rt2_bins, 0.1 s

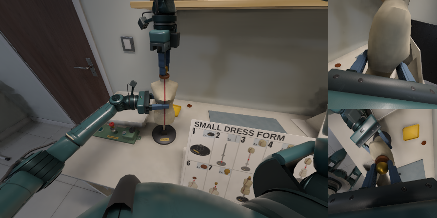R 489 -134 392, 0 -1 -100, 79 -62 0, 27. L 487 -139 250, -20 -98 -1, -98 20 0, 63. Base. Head -16 41. Camera 110 -23 547, 72 -21 -66, -28 -96 0

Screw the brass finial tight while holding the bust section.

0 128 128 128 128 128 128 254 128 128 128 128 128 128 131 128 128 128 128 128
